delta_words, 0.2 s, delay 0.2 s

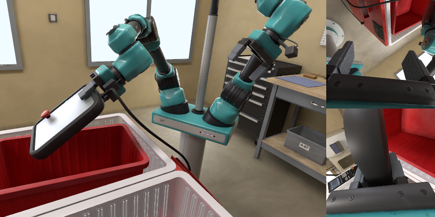R -200 253 636, -69 62 -38, 55 78 28, 34. L 259 132 699, -57 82 -8, -81 -57 -12, 94. Camera 618, 3 38 92, 100 -8 0

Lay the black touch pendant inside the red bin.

R left 9 down 37 near 5 tipnear 2 tipleft 2 close 34 L right 0
